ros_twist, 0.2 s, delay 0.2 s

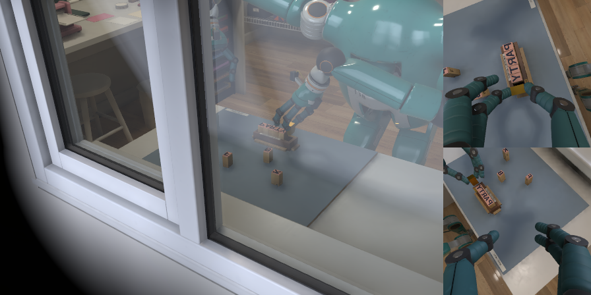R 493 -344 931, 29 41 -86, 82 -57 1, 59, tips 0 -39 146, 12 38 147, -12 38 147. L 485 -100 847, -1 -48 -88, -94 30 -16, 28, tips 0 19 146, 12 -38 147, -12 -14 147. Camera 1596 550 1521, -67 -55 -50, -61 79 -5

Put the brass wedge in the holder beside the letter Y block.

right_twist: {linear: {x: 0.000, y: 0.000, z: 0.000}, angular: {x: 0.00, y: 0.00, z: 0.00}}
right_gripper: {position: 0.060}
right_thumb: {thumb_x: 0.000, thumb_y: 0.000, thumb_z: 0.000}
right_index: {index_x: 0.000, index_y: 0.000, index_z: 0.000}
right_middle: {middle_x: 0.000, middle_y: 0.000, middle_z: 0.000}
left_twist: {linear: {x: 0.001, y: -0.002, z: -0.004}, angular: {x: -0.02, y: 0.03, z: 0.01}}
left_gripper: {position: 0.014}
left_thumb: {thumb_x: 0.000, thumb_y: 0.000, thumb_z: 0.000}
left_index: {index_x: 0.000, index_y: 0.000, index_z: 0.000}
left_middle: {middle_x: 0.000, middle_y: 0.000, middle_z: 0.000}
